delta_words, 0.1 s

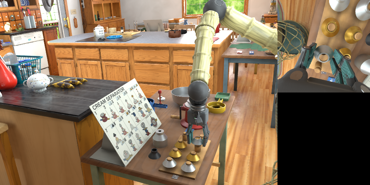R 223 599 1002, 0 100 1, -90 0 44, 54. Base. Camera 668, -2 34 94, 100 7 0

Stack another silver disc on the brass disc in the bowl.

R right 5 up 34 away 34 tipaway 0 close 4 B500500500
